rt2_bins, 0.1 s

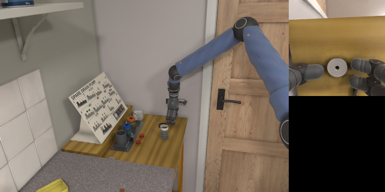R 355 -951 13, 1 0 -100, 50 87 1, 42, tips 0 -33 159, 15 32 161, -15 32 160. Base. Camera 701 365 795, -11 -91 -40, -99 14 -4

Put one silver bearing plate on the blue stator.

0 127 128 127 128 128 128 191 128 130 128 128 129 128 128 130 128 128 128 128
